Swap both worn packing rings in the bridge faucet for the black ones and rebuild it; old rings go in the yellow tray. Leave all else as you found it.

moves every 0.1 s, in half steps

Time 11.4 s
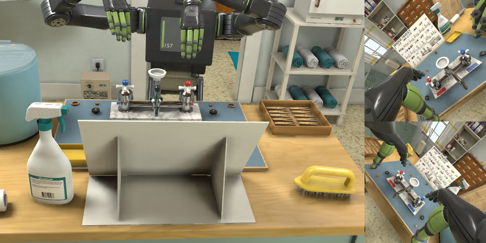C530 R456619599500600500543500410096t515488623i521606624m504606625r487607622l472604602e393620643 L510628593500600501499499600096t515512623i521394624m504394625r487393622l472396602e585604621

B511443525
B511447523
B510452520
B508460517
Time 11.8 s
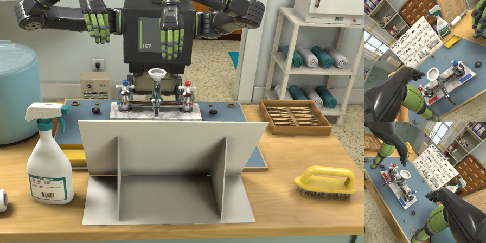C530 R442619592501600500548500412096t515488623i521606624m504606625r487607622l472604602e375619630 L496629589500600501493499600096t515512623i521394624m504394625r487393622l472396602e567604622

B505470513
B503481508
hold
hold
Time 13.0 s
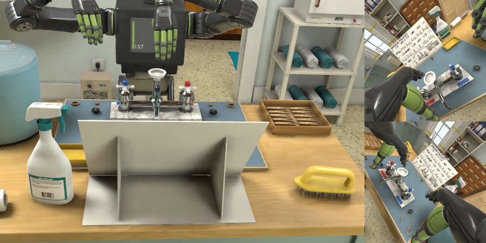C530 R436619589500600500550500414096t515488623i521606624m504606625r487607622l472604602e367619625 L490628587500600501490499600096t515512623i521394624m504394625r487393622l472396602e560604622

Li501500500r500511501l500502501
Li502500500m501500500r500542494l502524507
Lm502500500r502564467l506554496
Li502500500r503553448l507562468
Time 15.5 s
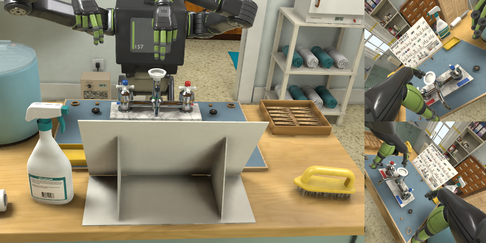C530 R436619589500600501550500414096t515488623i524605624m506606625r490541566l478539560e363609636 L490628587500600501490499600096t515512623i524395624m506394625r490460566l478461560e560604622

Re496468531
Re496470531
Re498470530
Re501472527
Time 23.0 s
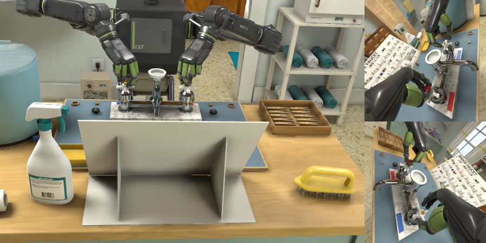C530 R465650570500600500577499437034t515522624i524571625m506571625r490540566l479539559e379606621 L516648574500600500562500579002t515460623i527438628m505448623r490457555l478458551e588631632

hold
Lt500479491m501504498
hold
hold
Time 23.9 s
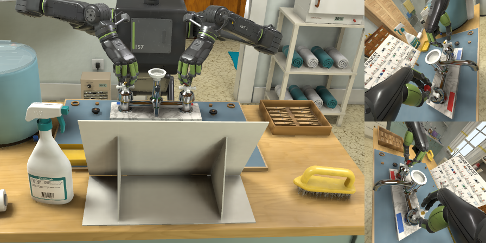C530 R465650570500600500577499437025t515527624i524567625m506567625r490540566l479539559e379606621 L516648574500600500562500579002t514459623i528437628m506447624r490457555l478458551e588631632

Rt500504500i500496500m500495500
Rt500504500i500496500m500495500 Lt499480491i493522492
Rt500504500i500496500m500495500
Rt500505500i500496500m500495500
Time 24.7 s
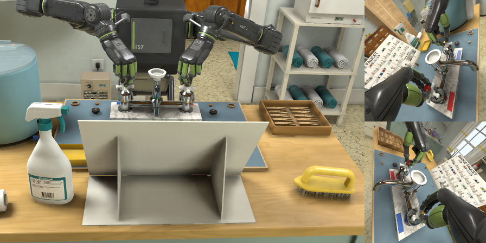C530 R465650570500600500577499436007t515536625i524558625m506558626r490540566l479539559e379606621 L516648574500600500562500579001t513459623i528437628m505447624r490457555l478458551e588631632

R499492503t500500499i500495500
Ri500495500 Lt498481491i494521492
R501494502t500502500i500498500
R501494502t501515495i499495497m500494497r500500499l500500499
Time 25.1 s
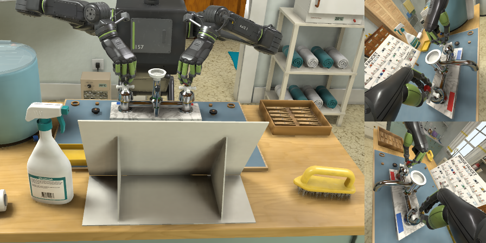C530 R465649570500600500577499436004t515536624i524553625m506558625r490540566l479539559e379606621 L516648574500600500562500579000t511458623i529440627m505446624r490457555l478458551e588631632

Rt503527489i497490495m499488494r500500497l500500497 Li493517494m500507497
Rt500500501i500499500m500496500r500500501l500500501 Li492515495m500510496
Rt501501500i500499500m500501501r500500501l500500501 Lt508482492i492517494m500513494
Rt501502499i499497499m501501500r500501500l500501500
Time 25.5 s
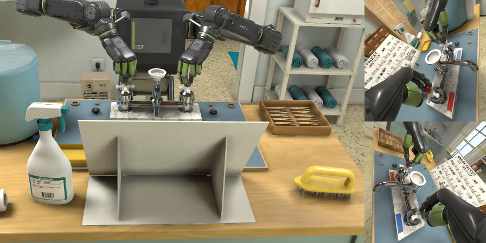C530 R465648570500600499577499436000t515544623i524552625m506553624r490540566l479539559e379605621 L516648574500600500562500579000t509457622i528440627m505444626r490457555l478458551e588631632

Rt501507498i499495499m500498499r500500497l500501498
Rt501507498i499495499m500497499r500500497l501500497 Lt505481492i492520493m501508496
Rt501508497i499494498r500500497l501500498
Rm500497499 Lt504480491m501505497
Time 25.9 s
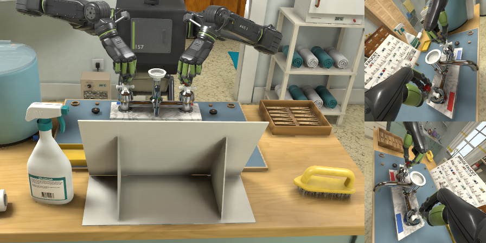C530 R465648570500600499577499437000t515545623i524552626m506554624r490540563l479540557e379605621 L516648574500600500562500579000t512458622i529439627m505449624r490457555l478458551e588631632

Rt501500499i499501499m500502500r500501500
R501498502t501487501i500511500m500511501r500500502l500500502
Rt500478502i502519501m500517501
Rt500477502i501513500m500515501r500500502
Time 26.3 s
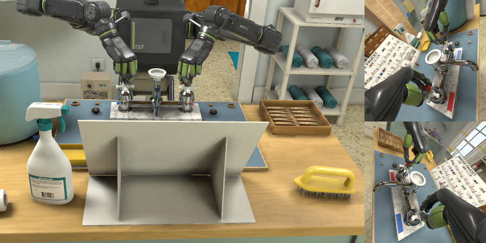C530 R465648570500600500577500437011t515536623i524560625m506563625r490541564l479540557e379605621 L516648574500600500562500579000t512457622i530438628m506449624r490457555l478458551e588631632

R499504503i500511500r500500502l500500502
R499508503t500495500 Lt503481491i491522492m500504498
Lm500501500
R500500500l500499501
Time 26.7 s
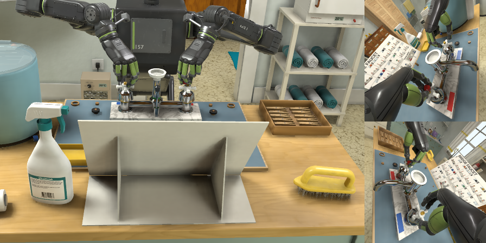C530 R465650570500600500577500437034t515522624i524571625m506571625r490541566l479540559e379606621 L516648574500600500562500579000t512457622i529438628m506450623r490457555l478458551e588631632

hold
hold
R499486504 L501492502t502484493i493520493m501499501
R499472504 L501486502t501487495i493518494m501497502
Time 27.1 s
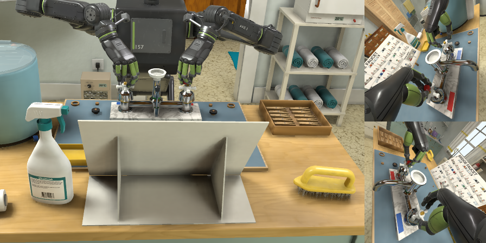C530 R465649570500600500577500437034t515522624i524571625m506571625r490540566l478539560e379606621 L516648574500600500562500579000t511457622i529437628m505450623r490457555l478458551e588630632

R501458502 L499476503t500490496i493517494m501496502
R498454501501502502500e510478505 L503468501500498500500t500492497i493516495m501495502
R490458491499512509500e517466507 L520470495499492503500t500492497i494516495
R482468479495522516500 L538478487498486507500t500493497i495516495
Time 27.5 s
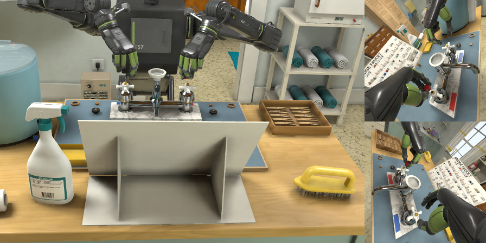C530 R464640569498600499575501434034t515522624i524571625m506571625r490540566l478539560e381601622 L517643573499600500560501580000t512458622i528436628m506449623r490457555l478458551e588628632

R473478465494528519500 L563498474497482510500t504494498
R464490455494530519500 L578522467497482510500t504495498
R456500445494532521500 L580544468496482508500i494515496e536530538
R452508440493532522500 L572558471496482508500e535530541
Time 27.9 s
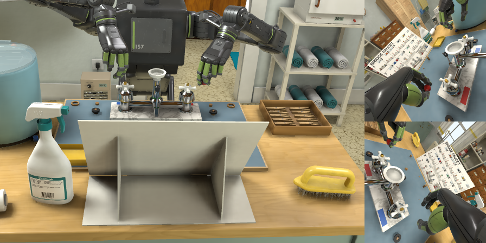C530 R456638559483599497558508419034t515522624i524571625m506571625r490540566l478539560e386596622 L532647567493600497549506587001t514459623i529437628m506449623r490457555l478458551e594632639

R447518438493530522500 L558572478496482508500
R442526435494530519500 L545580484496482508500t501494499
R439532434494530519500 L528576490494480508500
R440538436493530522500e533504478 L513568495494482508500i495515496
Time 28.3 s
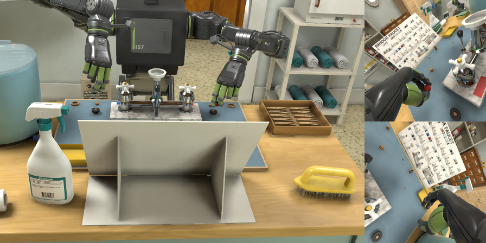C530 R443643544468595499536511408034t515522624i524571625m506571625r490540566l478539560e392596618 L543663562487599493535511593001t514459623i528436628m506450623r490457555l478458551e600640647

R439542439493530522500 L503558501496482508500t501494498
R437546441492530520500 L499548503496482508500
R438552447494530519500 L499540503
R438552454494530521500 L499530503
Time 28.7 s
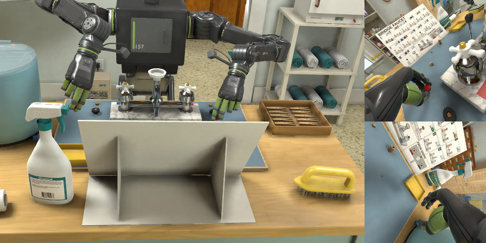C530 R430653531455589504513510401034t515522624i524571625m506571625r490540566l478539560e400600613 L543675562484598489524515596001t514459623i528436628m506450623r490457555l478458551e602645651

R440552461493530522500e528542469 L499520503
R443554469492530520500e523550469 L499512503
R447554480494530519500e522554471 L498504501
R452550489494530521500e525552474 Lt500494498
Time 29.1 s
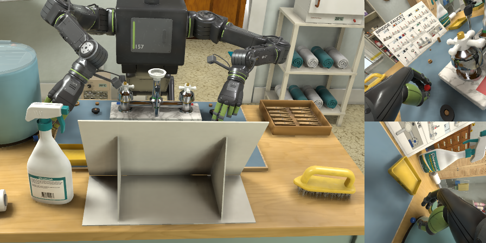C530 R417665524444582511489506401034t515522624i524571625m506571625r490540566l478539560e405609606 L543678562484598489524515596001t514459623i528436628m506450623r490457555l478458551e602646651

R461544497494528521500e530546477
R469536502494526519500e530540481 L499498503
R482520504496518512500e521528488
hold
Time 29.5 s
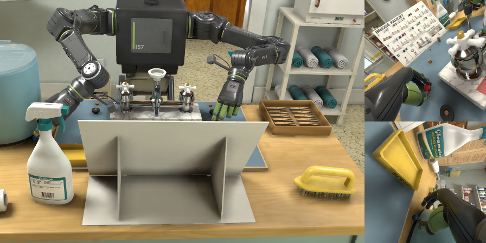C530 R411672524437575519472500404034t515522624i524571625m506571625r490540566l478539560e410617603 L543678562484598489524515596001t513459623i528436628m506450623r490457555l478458551e602646651

hold
hold
hold
Rt500497501i499505501m500496498
Rt500486502i497516502m499483487
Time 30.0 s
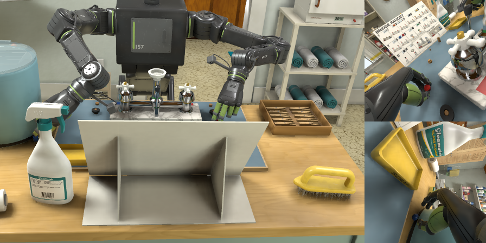C530 R411672524436575520470500405035t515522624i524572625m506570625r490540566l478539560e410618603 L543678562484598489524515596001t513459623i528436628m506450623r490457555l478458551e602646651

Rt500475501i495525501m499474469
Rt500471498i493525499m500477460
Rt500478496i494519496m501489467
Rt500488497m501498480
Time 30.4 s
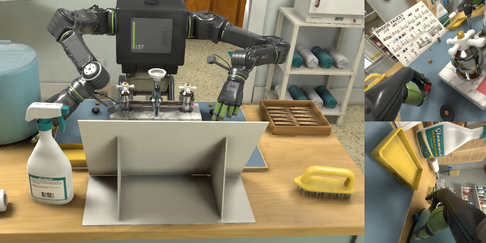C530 R411672524436575520470500405064t515493624i517601625m506543584r490540566l478539560e410618603 L543678562484598489524515596001t513459623i528436628m506450623r490457555l478458551e602646651

Rm501500491
Rm500500495
hold
hold
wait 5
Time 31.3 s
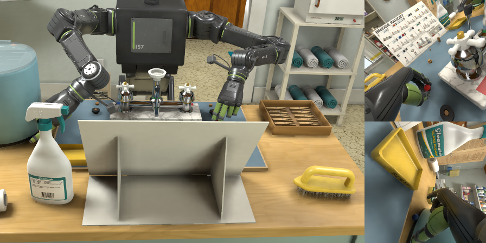C530 R411672524436575520470500405072t515488623i515605623m506543574r490540566l478539560e410618603 L543678562484598489524515596001t513459623i528436628m506450623r490457555l478458551e602646651

R497500503t500517502i499481502 Lt500497498i497508498m500497501
R494504506 L499500503t501500500i500501500m500499500
R489510510t500515501i500484501 Lt500502500i500498500m500498500
R485514512t500510500i500489500e481512500 Lt500504501i499496500m500495501
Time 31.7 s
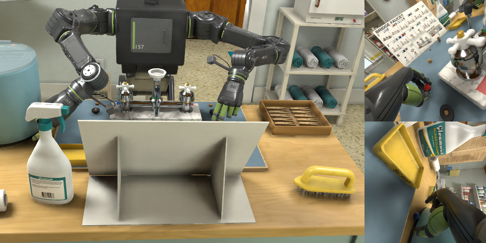C530 R409674525436575520470500405045t515505625i515586625m506543574r490540566l478539560e409618603 L543679562484598489524515596004t514460623i529433628m506449623r490457555l478458551e602646652

R482518510t500511500i500488500e477520500 L498496501t500511501i498489499m500487502r500501502l500501501
R480522509t500513500i500488500e477518501 L498494501t501521501i496487498m500477502r500502506l501503503
R480520509t500511500i500489500 L499488503t501523500i496491496m501475501r500501504l500501504
R484516508t500509500i500495500 L499478503t501521499i496499495m501479500r500503504l501502504
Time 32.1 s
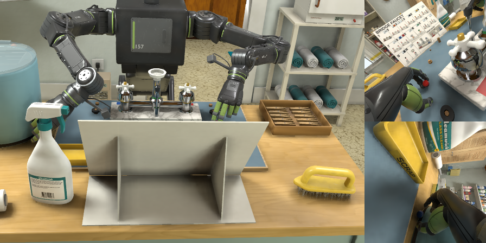C530 R406678527436575520470500405025t515518625i515573626m506543574r490540566l478539560e404620603 L543677562484598489524515596042t515480624i527416626m505429623r490459560l478460554e602646651

R487510506t500498500i500498500 L499464503t501508500i495507496m501485501r500501505l500501506
R491508505t501507498i501489498m500500499r500500499l501501499 L498452501500500500500t500498500i495511497m501489501
R495504504t500504500i500498500m500501500r500500501 L495440504501504497500t500493501i494514499m502491502
Rt501511498i501492498m500500499r500500499 L489430506502512495500i499507501m501503501r500500502
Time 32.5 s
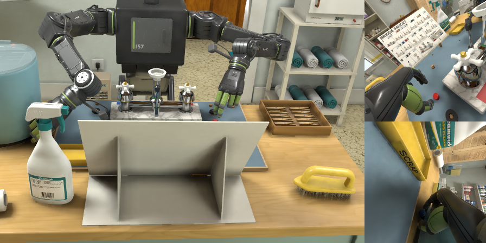C530 R404680527436575520470500405017t515523624i515567625m506543574r490540566l479540559e402621604 L543666563485598490527514595044t515481624i521427622m507417625r490460565l478461559e602643650

Rt500501501i500504501m500500501r500500501 L474418511503520490500i502502503m500509501
Rt500499500l500499501 L459412516504524488500m499510500r500500501
Ri499504501 L441418525506526487500l501500500e467454454
L428432529506528487500e463454454
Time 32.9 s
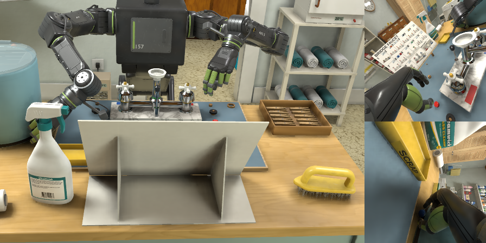C530 R404680527436575520470500405018t515524624i515570625m506543574r490540566l479539560e402621604 L533649566491600496544508589037t515479624i524428625m506427625r490460566l479461559e597635642

L419446534504528488500m500501500
L419462534504526488500
L432480530503522490500
L450494521504516492500
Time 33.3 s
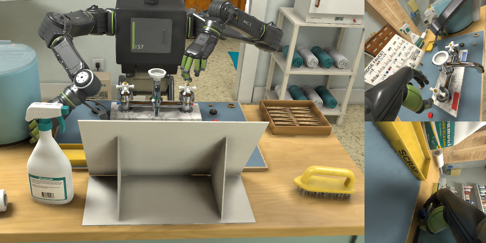C530 R404680527436575520470500405018t515524624i515570625m506543574r490540566l479539560e402621604 L518643572499600499560501580036t515479624i524428625m506428625r490460566l479461559e589628633

L475500513
hold
L501498502
hold
